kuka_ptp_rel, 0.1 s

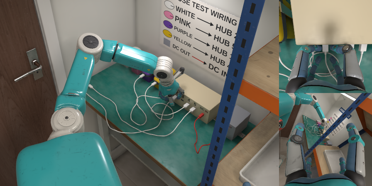R joints 41 64 16 128 125 -62 86, 338 -195 380, 20 97 -15, 97 -21 -9, 126, tips 0 -73 123, 72 0 123, 0 72 123, -72 0 123. L joints 94 86 -100 99 -92 59 11, 525 463 55, 30 10 -95, 88 -41 24, 37, tips 0 25 123, 22 0 122, 0 -25 123, -26 0 123. Torso joints 332. Base. Camera 31 -413 1011, 26 68 -68, 93 -37 0

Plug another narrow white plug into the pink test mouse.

L: PTP_REL {A1 0.27, A2 0.25, A3 0.13, A4 0.29, A5 0.10, A6 0.37, A7 0.02}
L: GRIP(35.0)
L: SET_thumb({thumb_x 0.0, thumb_y -0.4, thumb_z -1.0})
L: SET_middle({middle_x 0.0, middle_y 1.1, middle_z -0.1})
